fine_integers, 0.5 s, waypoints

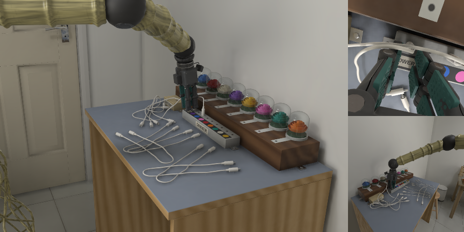R 873 68 64, 14 3 -99, 21 -98 0, 22. Base. Camera 460 -1413 591, 22 91 -35, 97 -23 1
87294,6784,6435,-30968,-3285,-2238,2188,0,0,0

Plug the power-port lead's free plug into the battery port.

84572,6003,10887,-30952,-5084,-748,2187,7,0,1
